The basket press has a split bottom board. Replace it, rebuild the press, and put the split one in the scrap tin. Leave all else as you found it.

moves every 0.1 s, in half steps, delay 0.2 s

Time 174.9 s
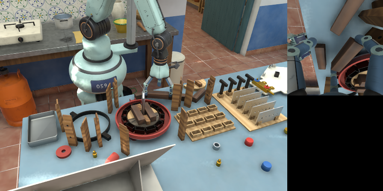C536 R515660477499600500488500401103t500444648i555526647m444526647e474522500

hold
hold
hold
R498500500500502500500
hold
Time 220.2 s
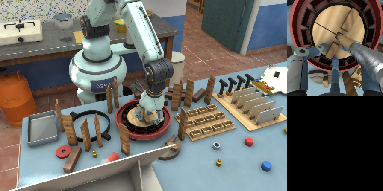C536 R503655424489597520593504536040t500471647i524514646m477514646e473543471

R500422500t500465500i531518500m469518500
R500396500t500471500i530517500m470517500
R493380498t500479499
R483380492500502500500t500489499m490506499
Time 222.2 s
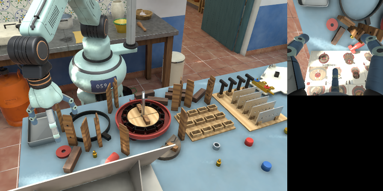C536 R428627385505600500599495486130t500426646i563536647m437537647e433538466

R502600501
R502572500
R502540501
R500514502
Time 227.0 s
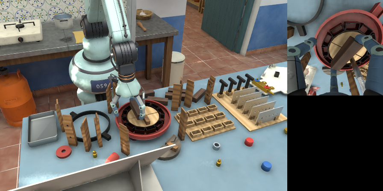C536 R484648428505600502593495536103t500444648i556526647m445526647e457525484

R500500500
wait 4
R500510500
R500520500501500498500
R500522500
R500522500501500498500
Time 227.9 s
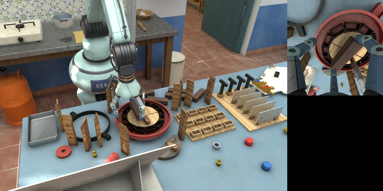C536 R484650428505600502593495536103t500444648i556526647m445526647e457525484

R500520502
R500518500500500498500
R500510500
hold
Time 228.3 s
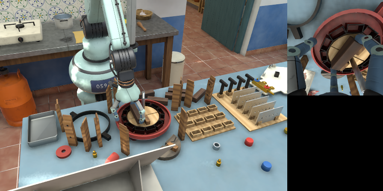C536 R484654428506600503593493536103t500444648i556526647m445526647e458527481

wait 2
Rt500498500i488497501m513497501
Rt500493499i495501501m504501501
Rt500487499i504506500m495507500
Rt500486499i507508500m492509500
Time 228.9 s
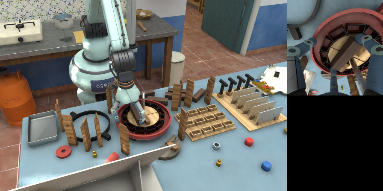C536 R484655428507600502593493536103t500444648i556526647m445525647e458528480

Ri507509499m492509499
Ri504506499m495506499
Rm499503499
Ri500501500
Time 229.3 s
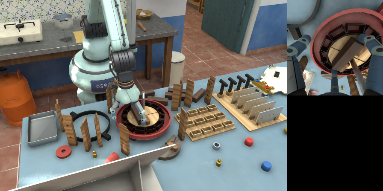C536 R484655428507600502593493536125t500429647i562533647m438533647e458528480

Rm501500500
hold
hold
hold
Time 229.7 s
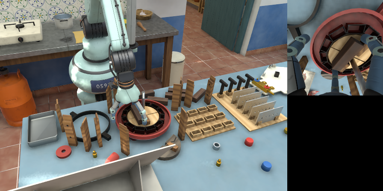C536 R484655428507600502593493536129t500428647i563536646m438536646e458528480

R500474500t500499500m499500500
R503448505500504500500
R522438527500526500500
R545440554502552501500
R568454578503562503500
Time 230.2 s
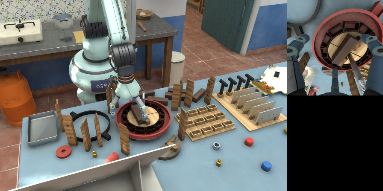C536 R485650428507600502593493535129t500427647i563536647m437536646e457525484

R580472593503564503500
R584482600503564503500
R583484598502564501500
R584484600502564500500
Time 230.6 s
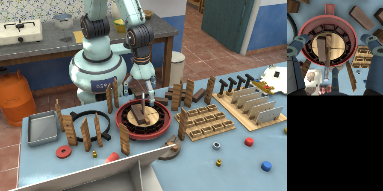C536 R500639447505600500599495486130t500427647i563536647m437536646e458518497

R584484602504562499500
R584484602504562501500
R583486598502562501500
R586488600502564500500
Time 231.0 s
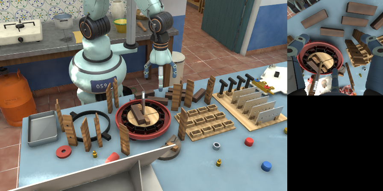C536 R518636468503600498582496442130t500427647i563536647m437536646e462515506

R586498600501568498500
R571534585500576500500
R556570566500580500500
R535596540500574498500
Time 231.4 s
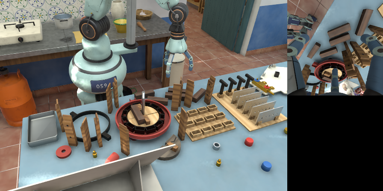C536 R536635490501600496543496410130t500427647i563536647m437536646e470516512

R517604516499560496500
R503584503500542498500
R500558500500528498500
R500530500500514498500
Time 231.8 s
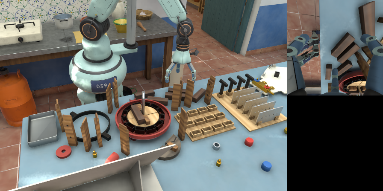C536 R542654497499600495494495400130t500427647i563536647m437536646e485525511

hold
hold
hold
R500516498
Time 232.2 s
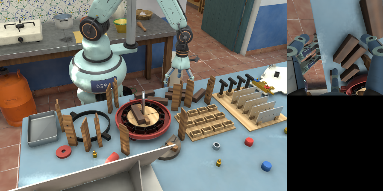C536 R542660497499600495485495401130t500427647i563536647m437536646e490528510

R500530498t500506500i495497500m506497500
R500536500t500512500i489494500m511494500
R500530500t500512500m511494500
R500518500t500508500i491495500m505497500
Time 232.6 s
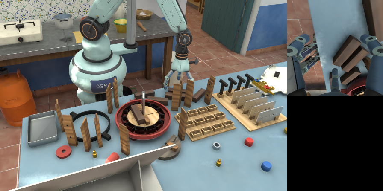C536 R542663497499600495485495401128t500428647i562536647m438536646e492530509

Rt500505499i501501500m500501500
Rt500503500
Rt500494500i495498501m506498501
Rt500496501i489495501m511495501
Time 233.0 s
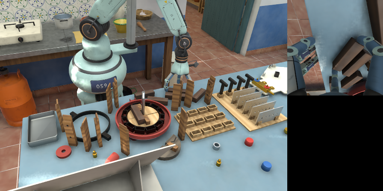C536 R542667497499600495485495401110t500440647i556531646m443531646e495532509

Rt500502501i484491501m516492501
Rt500507501i483491501m517491501
hold
hold
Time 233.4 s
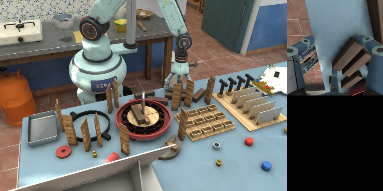C536 R542667497499600495485495401110t500438647i556530646m444530646e495532509

R500498500
R500482500i483496500
R500462500
R500436500
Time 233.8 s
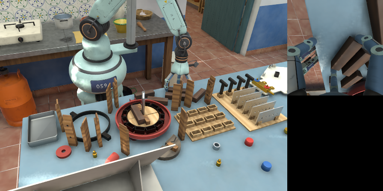C536 R542666497499600495485495401103t500444648i556526647m445526647e494532509

R494418500500502500500
R472412487500512500500
R445420473502526500500
R420450453502538500500
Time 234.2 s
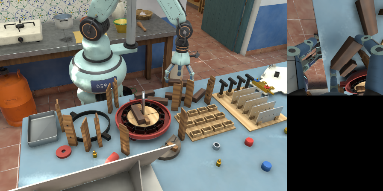C536 R541652496499600494483494402103t500444648i555526647m445525647e486525511

R409480435500548502500
R418494414500552502500
R432494398500552502500
R439494390500552502500
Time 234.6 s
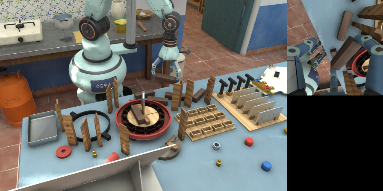C536 R524642485499600496454496411103t500444648i555526647m445525647e470517511

R444494386499550502500
R459494382499552502500
R480496381499552502500
R498508389499546502500
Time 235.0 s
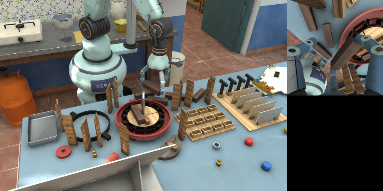C536 R511641461497600498424496435103t500444648i555526647m445525647e465517503

R509524405497538503500
R505538441496524501500
R500542475
R497528495
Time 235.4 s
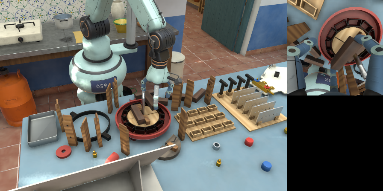C536 R510644439495600499408495462103t500444648i555526647m445525647e468524492

hold
hold
R502500500500500500500
hold
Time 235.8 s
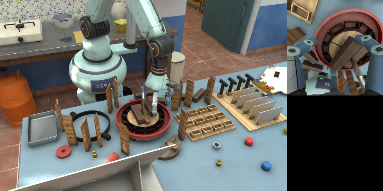C536 R510648438495600498407495464103t500444648i555526647m445525647e470527488

hold
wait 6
R500510500499500502500
R500518500
R500522500499498502500
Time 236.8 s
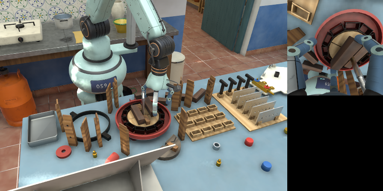C536 R510648438495600498407495464103t500444648i555526647m445525647e470527488

R500522500497498503500
R500522500
R498518500499500502500
R500510500
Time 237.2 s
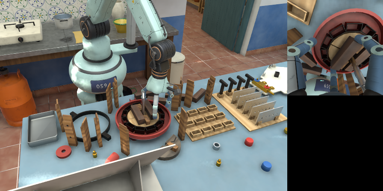C536 R510653438493600496407492463103t500444648i555526647m445525647e473529486

R500502500498500500500
hold
hold
hold
